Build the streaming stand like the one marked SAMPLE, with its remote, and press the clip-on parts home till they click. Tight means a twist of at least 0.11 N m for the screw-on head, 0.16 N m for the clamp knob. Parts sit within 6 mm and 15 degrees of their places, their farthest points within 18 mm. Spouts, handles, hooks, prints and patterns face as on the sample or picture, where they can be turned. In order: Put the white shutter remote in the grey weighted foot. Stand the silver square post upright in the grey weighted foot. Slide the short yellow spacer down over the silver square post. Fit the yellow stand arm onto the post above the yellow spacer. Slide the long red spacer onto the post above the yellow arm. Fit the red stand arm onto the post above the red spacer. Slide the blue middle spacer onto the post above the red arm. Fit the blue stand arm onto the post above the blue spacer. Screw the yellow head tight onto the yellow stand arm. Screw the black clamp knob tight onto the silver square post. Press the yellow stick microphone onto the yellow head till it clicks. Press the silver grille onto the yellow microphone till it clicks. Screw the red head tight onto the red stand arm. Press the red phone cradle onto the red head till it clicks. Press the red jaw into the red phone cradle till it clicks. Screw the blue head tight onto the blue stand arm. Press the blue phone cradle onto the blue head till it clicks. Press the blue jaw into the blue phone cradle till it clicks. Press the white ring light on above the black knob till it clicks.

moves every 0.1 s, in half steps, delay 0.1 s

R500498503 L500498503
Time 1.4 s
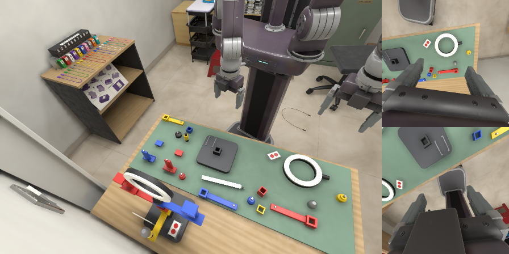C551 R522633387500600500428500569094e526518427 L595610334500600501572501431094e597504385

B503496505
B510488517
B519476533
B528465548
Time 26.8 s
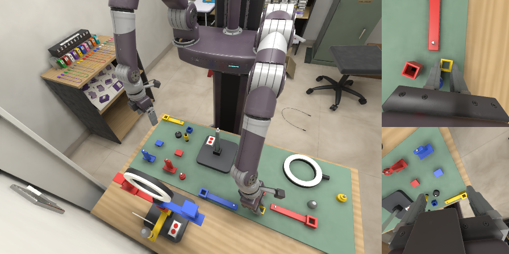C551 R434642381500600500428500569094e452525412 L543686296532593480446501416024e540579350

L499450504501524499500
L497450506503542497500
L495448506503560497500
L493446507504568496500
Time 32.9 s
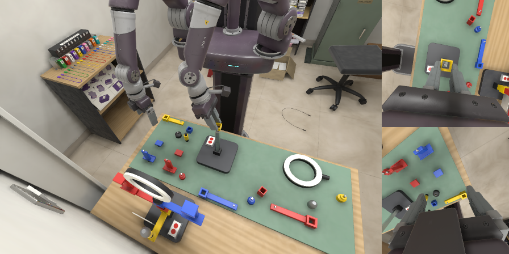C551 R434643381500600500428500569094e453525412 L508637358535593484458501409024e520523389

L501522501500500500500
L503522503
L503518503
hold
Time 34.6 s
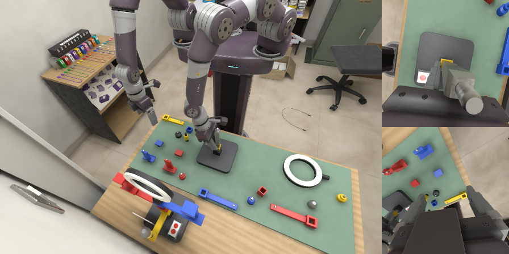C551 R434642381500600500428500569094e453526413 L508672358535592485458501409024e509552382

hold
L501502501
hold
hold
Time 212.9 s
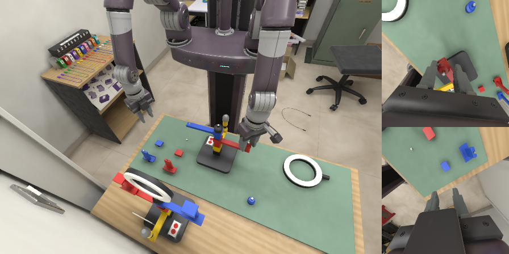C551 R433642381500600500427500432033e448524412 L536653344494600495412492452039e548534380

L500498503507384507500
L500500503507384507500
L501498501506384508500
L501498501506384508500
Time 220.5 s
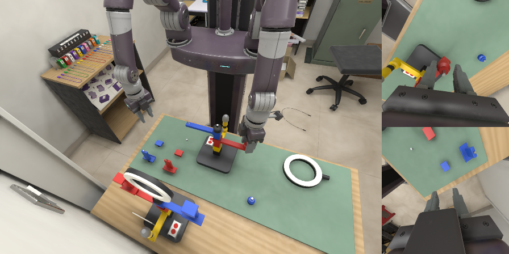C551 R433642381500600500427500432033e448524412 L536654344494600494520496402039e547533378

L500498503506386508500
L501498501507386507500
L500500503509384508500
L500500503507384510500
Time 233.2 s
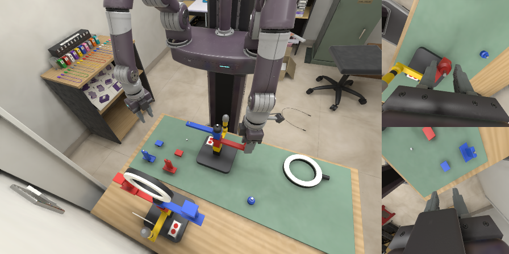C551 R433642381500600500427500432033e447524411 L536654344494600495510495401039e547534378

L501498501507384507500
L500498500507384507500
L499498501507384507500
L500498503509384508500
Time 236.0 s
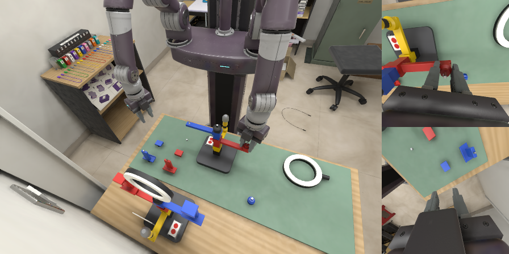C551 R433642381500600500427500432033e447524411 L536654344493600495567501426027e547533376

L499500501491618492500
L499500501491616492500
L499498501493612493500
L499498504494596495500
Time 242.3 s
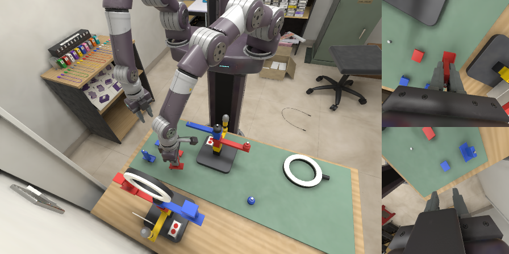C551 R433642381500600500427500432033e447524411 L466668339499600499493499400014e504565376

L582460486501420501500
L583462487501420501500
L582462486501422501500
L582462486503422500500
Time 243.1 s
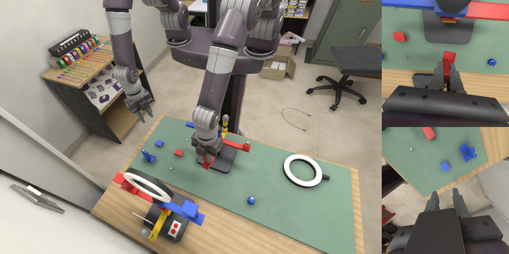C551 R433642381500600500427500432033e447524411 L499653333497600498587502451014e523542372

L578462502501420501500
L578462507501420501500
L577462512501420501500
L577464517501422501500
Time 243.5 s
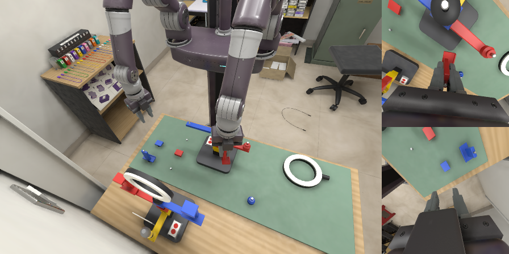C551 R433642381500600500427500432033e447524411 L515645334497600498600503506014e534533374

L577464520501422501500
L576464524503420503500
L574464526503420503500
L573466525501424501500
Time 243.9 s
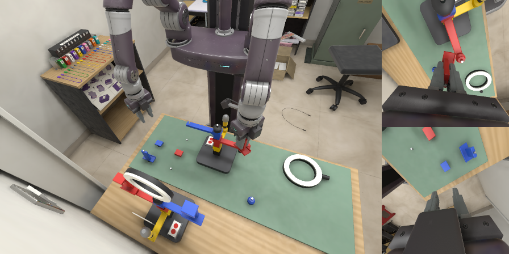C551 R433642381500600500427500432033e447524411 L530638338496600497581505558014e543525379

L566468523501430501500
L552474518501444501500
L534482513501460501500
L517490508500478500500
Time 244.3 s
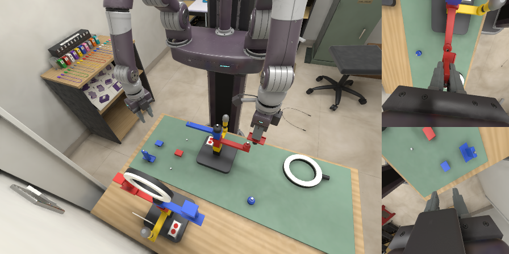C551 R433642381500600500427500432033e447524411 L542632341496600496548505588014e551518385

hold
L501498501
hold
L497498503
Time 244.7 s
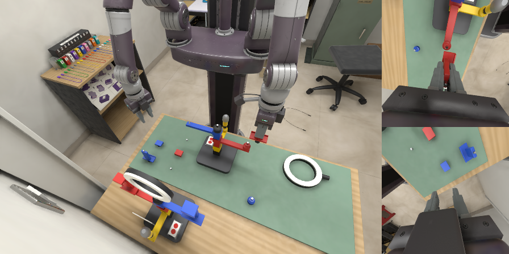C551 R433642381500600500427500432033e447524411 L543632342497600496542505590014e552517386

L485502508503500500500
L469508512
L464514513504500501500
L469518509
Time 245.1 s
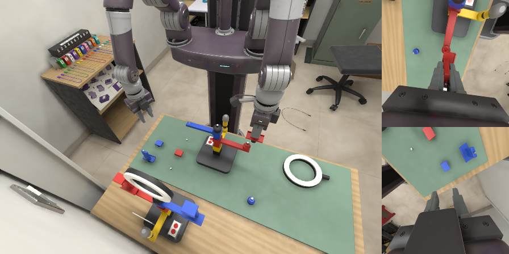C551 R433642381500600500427500432033e447524411 L539633343497600498542503591014e550518385

L483520506
L497516503
L503516503
L504516501
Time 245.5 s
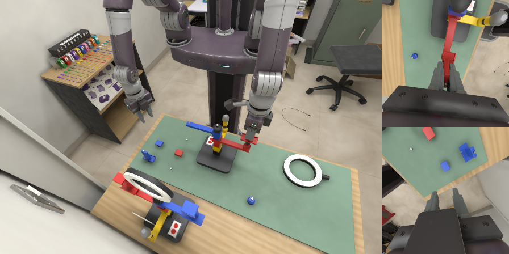C551 R433642381500600500427500432033e447524411 L536637344496600499542503591014e548520383

L503516500500500503500
L501516501502500504500
L504518501504500507500
L504520501506500511500
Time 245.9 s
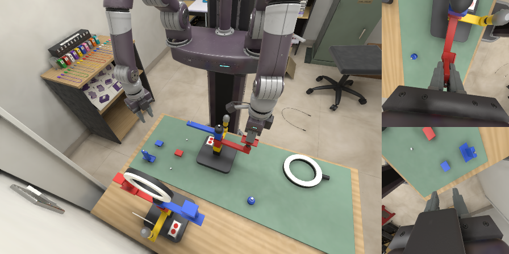C551 R433642381500600500427500432033e447524411 L537640343495600499542503591014e548522381

hold
hold
L499510504
L499510504
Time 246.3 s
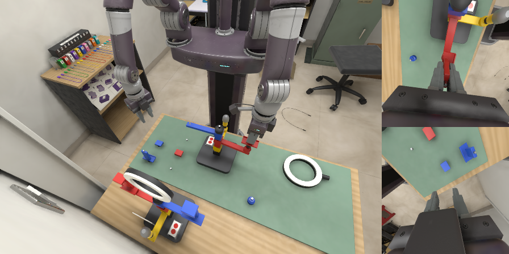C551 R433642381500600500427500432033e447524411 L538641343491600501542503591014e550524379

hold
L497494506500500497500
L496478507498500493500
L502466504497500492500
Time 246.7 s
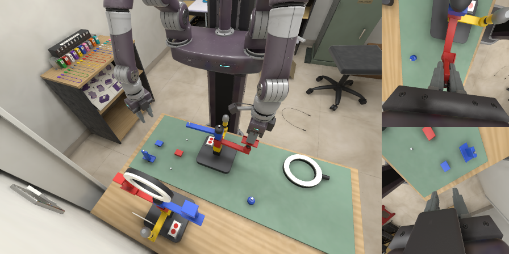C551 R433642381500600500427500432033e447524411 L537640343492600501542503591014e550524380

L511462500497500494500
L525466494498500496500
L534474488
L527486489
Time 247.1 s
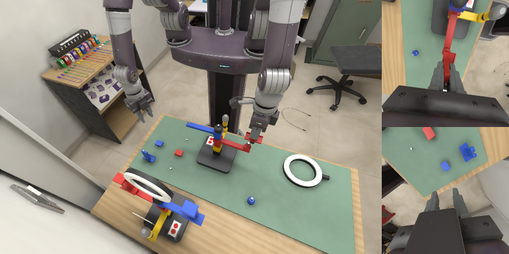C551 R433642381500600500427500432033e447524411 L540633342496600499542503591014e550519383

hold
L503498500
hold
L500498503
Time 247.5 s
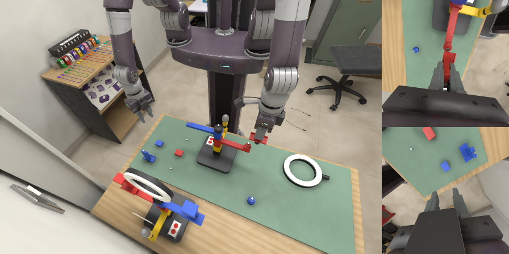C551 R433642381500600500427500432033e447524411 L543632341496600499542502591014e552518383

hold
hold
L499498504
hold
hold
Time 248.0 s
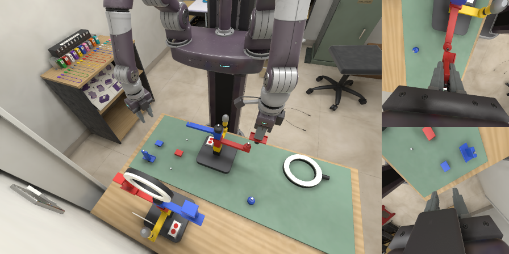C551 R433642381500600500427500432033e447524411 L543632341496600499542502591014e552518384

hold
L485502508500498500500
L471506514501498499500
L468512517501498499500
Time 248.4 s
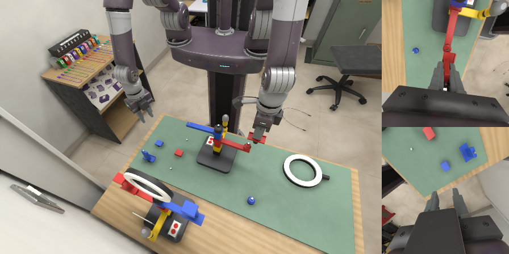C551 R433642381500600500427500432033e447524411 L541633342496600499541502591014e551518384

L474514514503498500500
L486516509
L496516504
L503516503
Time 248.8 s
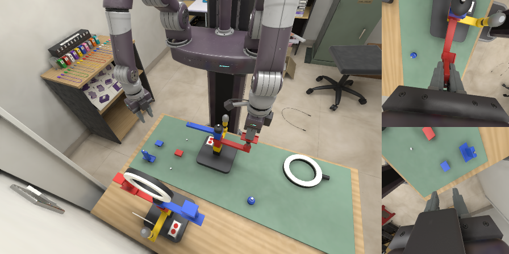C551 R433642381500600500427500432033e447524411 L536636344497600501540500591014e548520383

L504514501
L503516500500500503500
L503518500502500504500
L504518501503500508500
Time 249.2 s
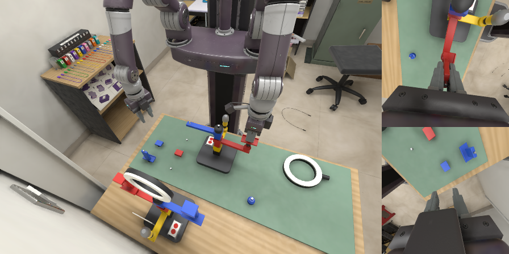C551 R433642381500600500427500432033e447524411 L537639344496600501541501591014e548522381

L504518501503500511500
L503510500502500507500
hold
L500502503500500500500
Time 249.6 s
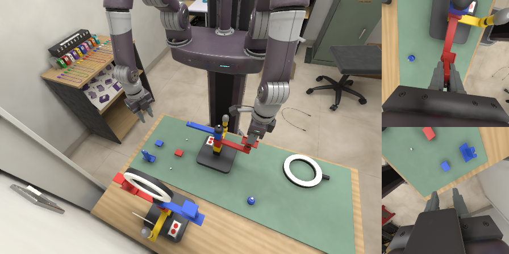C551 R433642381500600500427500432033e447524411 L538642343491600503540501592014e550525378

hold
hold
L503514500503500506500
L506524500506500511500
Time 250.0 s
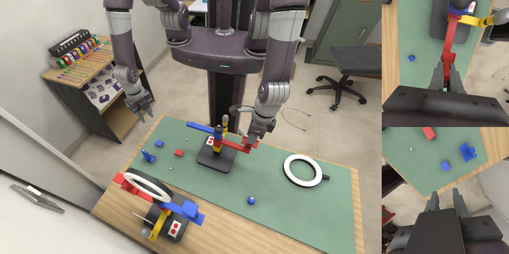C551 R433642381500600500427500432033e447524411 L538642343490599503540501591014e550525378

L506532500507500512500
L504532501506500511500
L502528504
L499524507500500503500
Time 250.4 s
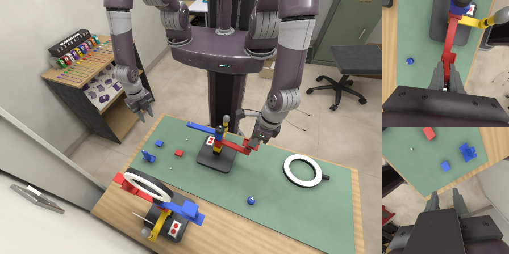C551 R433642381500600500427500432033e447524411 L539645342482598507540501592014e553528374

hold
hold
R485498510500506500500 L492506509497500492500
R467498521500512500500 L488488513492500482500
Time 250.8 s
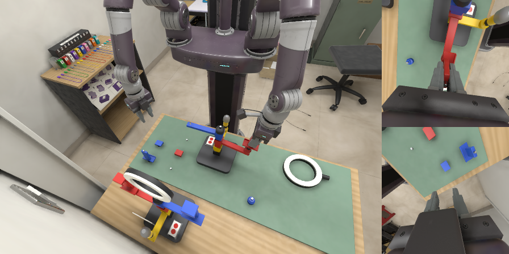C551 R433642381500600500427500432033e447524411 L540645342482598507540501592014e554529374

R442498536500520500500 L482478510491502478500
R424498549500526500500 L482476508491504478510
R417498556500530500500 L487484505494504486507
R421498555500530500500 L494488503
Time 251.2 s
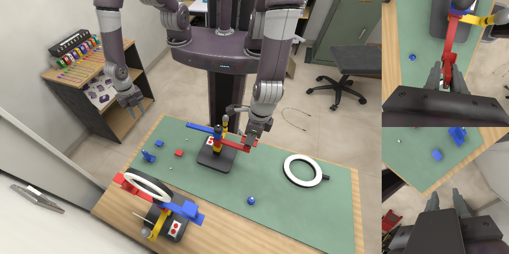C551 R420642389501600500417500444033e440524415 L536641343497600501542501591022e548524379

R439498542501524501500 L500474503
R459500530501516501500 L503456503
R479500516 L503440503500502500500
L503430503500504500500
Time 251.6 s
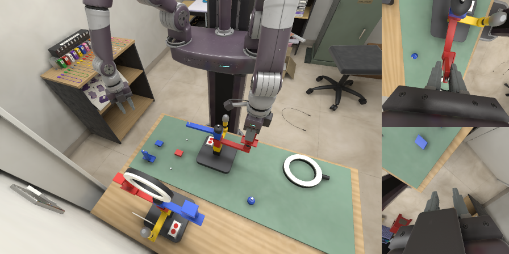C551 R408642396501600500410501457033e432524421 L536635344497600500542501591021e548520382

L503426503500512500500
R501498501 L500430503500524500531
L487448505500538497500
L473468508500550497500
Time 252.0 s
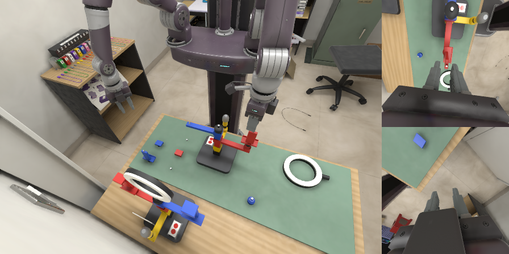C551 R408642397500600500410500457033e431524422 L536620344497600500553502585041e550512390

L459484511500562500500
L447490513500570500500
L441492516500574500500
L438494516500574500500
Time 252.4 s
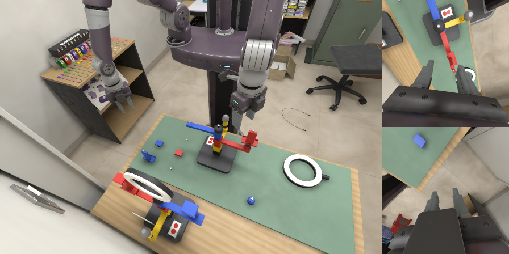C551 R408642397500600500410500457033e431524422 L526617346498600501585501552052e547511393

L437498518499574501500
L435500516499574501500
L435498516499574501500
L434498518499574501500
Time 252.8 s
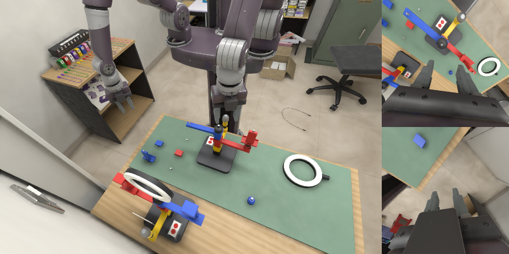C551 R408642397500600500410500457033e431524422 L513616349499600501600501501052e541511394

L434498518500574500500
L433498516500574500500
L433500516500574503500
L431500518500574503500
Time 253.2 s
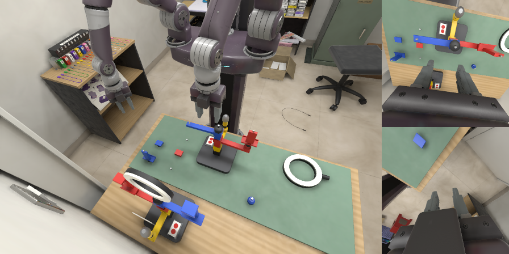C551 R408642397500600500410500457033e431524422 L499616352499600501586501450052e534513394

L431498518499574501500
L431498518499574501500
L433500516499574501500
L435504516499574501500
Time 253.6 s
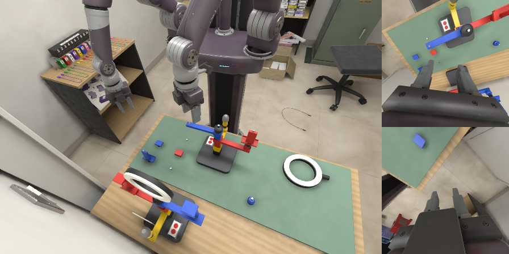C551 R408642397500600500410500457033e431524422 L484616356499600501548501412052e526516394

L438510516500574500500
L442516515500574500500
L451528514500574503500
L458536510500574503500
